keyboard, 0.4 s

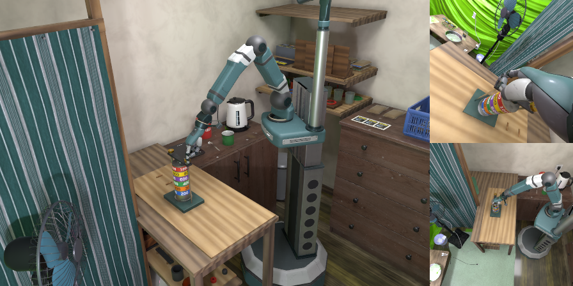R -128 832 1472, 7 100 5, -84 9 -54, 0, tips 33 78 95, 33 103 124, 5 40 64. Base. Camera 1116, -2 46 89, 100 5 0

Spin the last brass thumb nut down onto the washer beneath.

> a4 w4 index 1 7 -3
